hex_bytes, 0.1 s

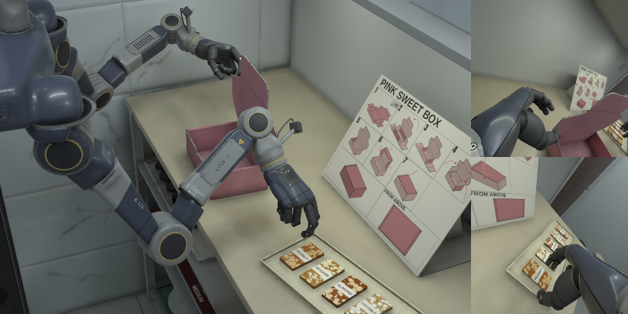R 127 899 1147, 0 100 0, 70 1 -72, 51, tips 15 14 124, 23 80 125, 6 80 125, -10 40 66, -22 39 59. L -17 803 1692, 29 42 -86, -95 0 -32, 36, tips 15 -21 124, 23 -72 125, 6 -72 125, -10 -40 67, -22 -39 59. Base. Camera 984, 0 54 84, 100 0 0

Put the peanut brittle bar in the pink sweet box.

7FC85381E8028008E7782800800800800800800800800800800800800800800800800800800800800800A0E800800800800800800800800800800800800800800800800800800
